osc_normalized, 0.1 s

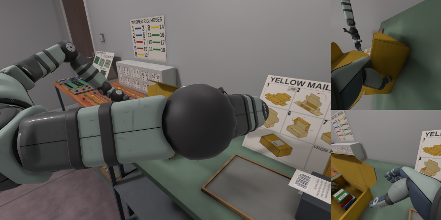R 603 -215 1012, -16 80 -58, 98 17 -4, 71, tips 13 -3 105, 18 80 106, 3 81 105, -10 82 102. L 535 120 877, 43 -18 -88, -2 98 -21, 3, tips 10 -34 102, 17 -49 105, 3 -50 105, -11 -52 102. Base. Camera 109 -563 1317, 57 71 -41, 76 -65 -6

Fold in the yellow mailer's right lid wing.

[0.122, 0.019, -0.004, 0.059, 0.008, -0.052, -0.75, 0.000, 0.000, 0.000, 0.000, 0.000, 0.000, 0.000, 0.000, 0.000, 0.000, 0.000, 0.000, 0.002, 0.001, -0.002, 0.000, 0.000, 0.000, 1.00, 0.000, 0.000, 0.000, 0.000, 0.000, 0.000, 0.000, 0.000, 0.000, 0.000, 0.000, 0.000, 0.000, 0.000, 0.000]
